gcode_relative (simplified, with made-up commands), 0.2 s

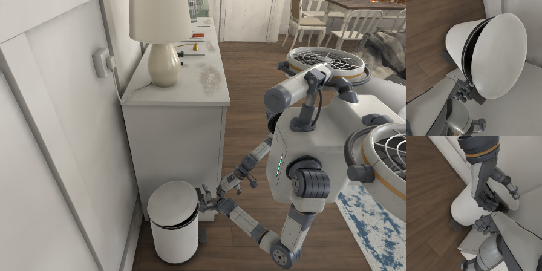R 218 -143 381, -14 -12 -98, 96 22 -16, 70, tips 15 4 124, 21 90 126, 4 89 125, -12 90 121, -28 92 108. L 357 -125 433, 33 -94 -2, -20 -10 97, 50, tips 15 -14 125, 21 -79 126, 4 -79 125, -12 -80 122, -27 -82 109. Camera 384 665 1360, -2 -80 -60, -100 2 2

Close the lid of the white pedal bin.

T1 G91 G1 X-0.2 Y-0.5 Z-0.1 A0.1 B0.3 C0.5 S70.3
T2 G91 G1 X-7.0 Y-0.9 Z-34.2 A0.0 B0.3 C-0.1 S50.0
